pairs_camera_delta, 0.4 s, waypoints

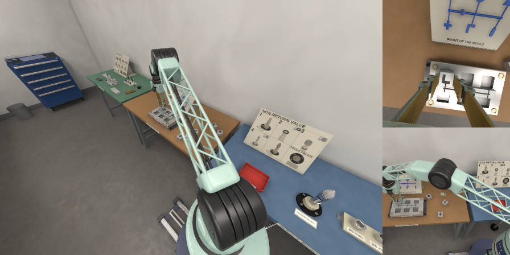R -291 -221 1284, 0 73 69, 74 46 -49, 47. Camera 819, 0 -73 -69

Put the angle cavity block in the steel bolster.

position x=+0 y=+14 z=+13 rotation rx=+0.0 ry=-0.1 rz=+0.1 grip=-10
